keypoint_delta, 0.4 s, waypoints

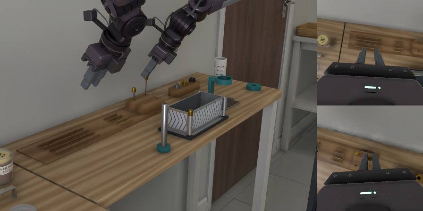R -32 391 1378, -54 83 16, 29 0 96, 12. L -162 320 1036, -47 82 32, 57 0 82, 24. Base. Camera 503, 1 34 94, 100 -2 0

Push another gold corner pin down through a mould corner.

R635452459503499512496499488 L501500500 B500500500
